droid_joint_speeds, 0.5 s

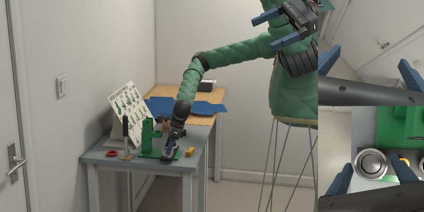R joints 72 30 -105 115 -135 72 82, 631 23 60, 31 9 -95, 25 -97 -1, 71. L joints 154 9 72 128 90 96 -104, 219 763 703, 88 24 -40, 41 -82 41, 110. Torso joints 805. Base. Camera 235 1937 842, 21 -94 -28, -98 -22 -1

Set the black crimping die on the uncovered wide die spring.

[0.08, 0.19, 0.03, 0.17, 0.06, 0.06, 0.06, 0.27, 0.00, 0.00, 0.00, 0.00, 0.00, 0.00, 0.00, 0.00, 0.001, 0.000, 0.000, 0.000]
